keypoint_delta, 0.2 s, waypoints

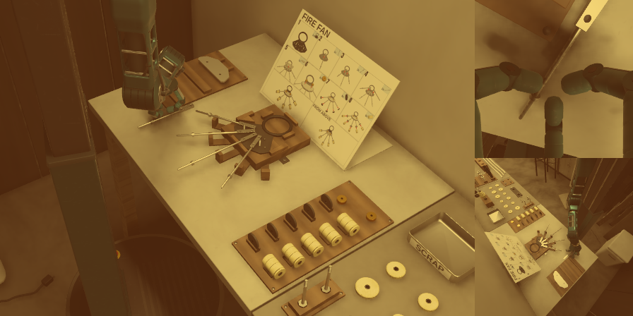R -209 1295 1465, 0 100 -4, 56 -4 -83, 20, tips 0 -21 136, 15 8 136, -15 8 136. Base. Camera 1324, 1 71 70, 100 -1 0

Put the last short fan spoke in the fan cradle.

R500517499497500505502500498t500502501i502501501m498501501 B500500500
